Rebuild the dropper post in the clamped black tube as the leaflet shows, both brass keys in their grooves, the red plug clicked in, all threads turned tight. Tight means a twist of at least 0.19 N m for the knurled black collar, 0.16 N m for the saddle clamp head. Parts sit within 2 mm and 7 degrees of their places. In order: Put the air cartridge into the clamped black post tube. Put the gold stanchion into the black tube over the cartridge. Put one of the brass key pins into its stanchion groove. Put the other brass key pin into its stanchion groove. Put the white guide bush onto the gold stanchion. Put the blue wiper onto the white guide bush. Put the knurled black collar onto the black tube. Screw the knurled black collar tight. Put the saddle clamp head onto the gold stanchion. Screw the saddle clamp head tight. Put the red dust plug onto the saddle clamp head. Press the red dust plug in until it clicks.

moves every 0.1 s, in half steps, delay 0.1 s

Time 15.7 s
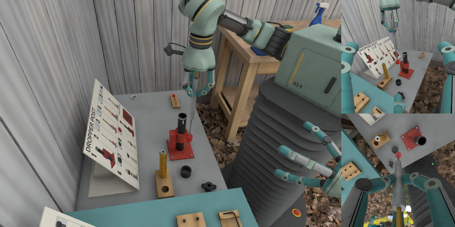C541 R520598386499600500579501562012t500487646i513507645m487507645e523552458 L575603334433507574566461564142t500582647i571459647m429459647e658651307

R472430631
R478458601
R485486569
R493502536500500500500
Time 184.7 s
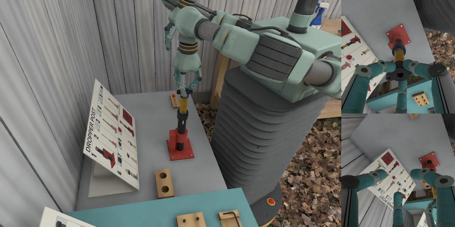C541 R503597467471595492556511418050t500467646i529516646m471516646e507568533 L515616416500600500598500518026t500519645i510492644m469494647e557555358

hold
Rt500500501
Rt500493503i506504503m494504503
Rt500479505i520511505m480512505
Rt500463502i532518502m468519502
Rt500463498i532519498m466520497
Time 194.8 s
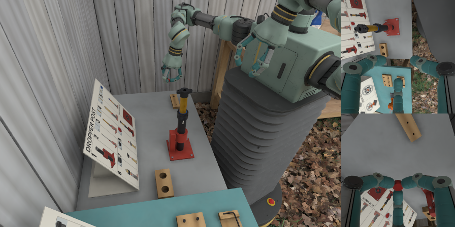C541 R500647479480598495556507418014t500484632i513507632m488507632e520591553 L563584401471596503580523555050t500533646i529484647m471483646e593535331

R495376383
R506386376e412442363
R518394367501500496500e420430347
R531406362502500489500e431432338
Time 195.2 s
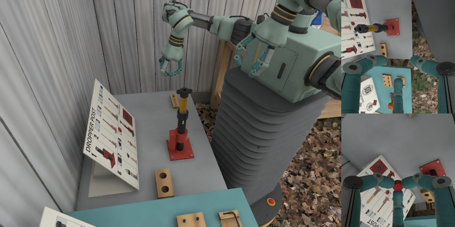C541 R498628460476597494557508418014t500484632i513507632m488507632e505585535 L563584401471596503580523555050t500533646i529484647m471483646e593535331

R541416357504500483500
R551426353506500480500
R556434352506500477500
R559442356507500476500
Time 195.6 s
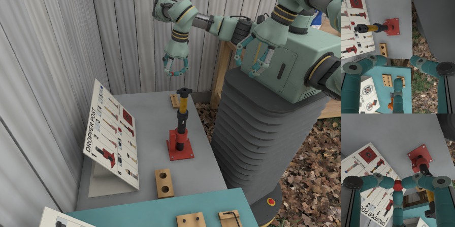C541 R504615438485599496557506418014t500484632i513507632m488507632e495574509 L563584401471596503580523555050t500533646i529484647m471483646e593535331

R559450366507500476500
R550466391505500479500
R537490424
R522506457500500493500
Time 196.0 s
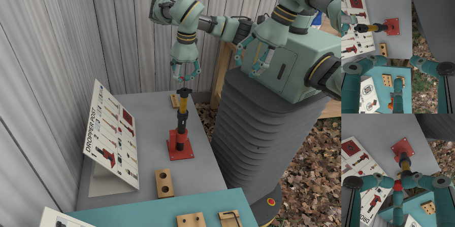C541 R513608417498600500557502418014t500484632i513507632m488507632e493568483 L563584400471596503580523555050t500533646i529484647m471483646e593535331

R511510481
R503506495
hold
hold
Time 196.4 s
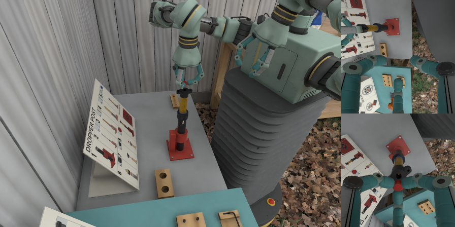C541 R515610413500600500557500418014t500484632i513507632m488507632e494569477 L563584401471596503580523555050t500533646i529484647m471483646e593535331

hold
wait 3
R502498504
hold
hold
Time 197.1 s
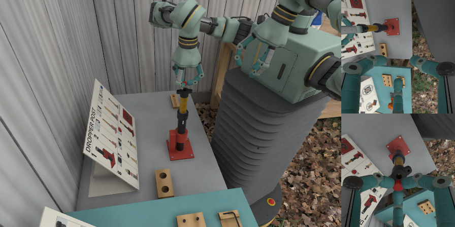C541 R515610413500600500557500418014t500484632i513507632m488507632e494569477 L563584401471596503580523555050t500533646i529484647m471483646e593535331

hold
Ri497497498
hold
R503500499
R504512501
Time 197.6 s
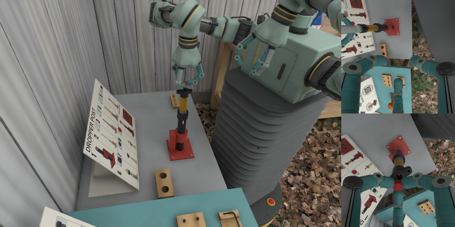C541 R515610414500600500557500418014t500484632i513507632m488507632e494570477 L563584401471596503580523555050t500533646i529484647m471483646e593535331

R507524500
R507530500
R504526501
R503518499
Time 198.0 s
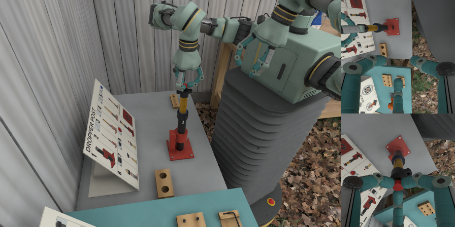C541 R515613413500600500558500418014t500484632i513507632m488507632e493572477 L563584401471596503580523555050t500533646i529484647m471483646e593535331

hold
hold
R503498502
hold
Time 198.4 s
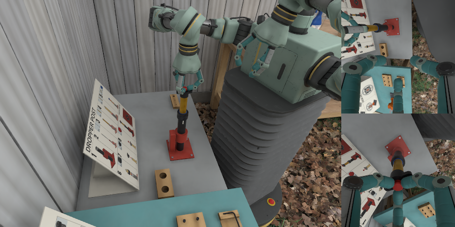C541 R515616413500600500557500418014t500484632i513507632m488507632e493574477 L563584401471596503580523555050t500533646i529484647m471483646e593535331

hold
Rt500501499i498499499m501499499
Rt500500499i499500500m501500500
Rt500498500i501501500m499501500
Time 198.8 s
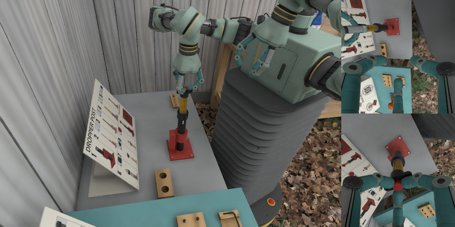C541 R515615413500600500557500418014t500484632i513507632m488507632e493574477 L563584401471596503580523555050t500533646i529484647m471483646e593535331

Rt500497500i503501500m497502500
Rt500497500i503501500
hold
Ri502501500m498501500
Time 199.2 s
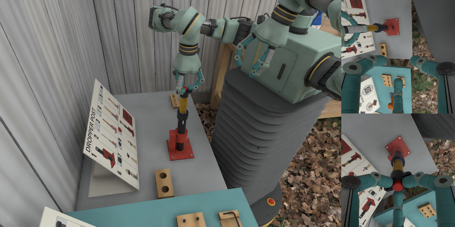C541 R515615413500600500557500418019t500481632i516508632m485508632e493574477 L563584401471596503580523555050t500533646i529484647m471483646e593535331

Ri501501500
R502494501i501501500
R502486501t500500501m499501501
R503478499
R503474499i500501500
R503476499
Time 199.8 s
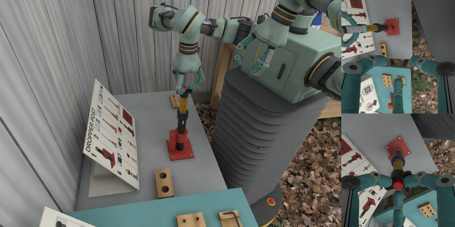C541 R515615413500600500557500418023t500480632i517509632m483510632e493573477 L563584401471596503580523555050t500533646i529484647m471483646e593535331

hold
R502492501
hold
hold
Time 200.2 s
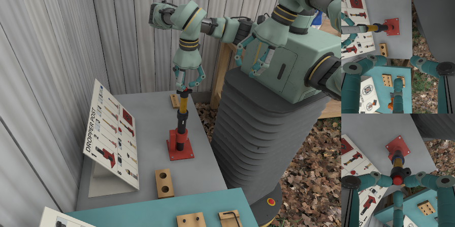C541 R515612413500600500557500418023t500480633i517510632m483510633e493571477 L563584401471596503580523555050t500533646i529484647m471483646e593535331

Rt500505500i496498500m504497500
hold
Rt500505500i496498500m505497500
Rt500504500i496497500m505498500
Rt500504500i496497500m505498500
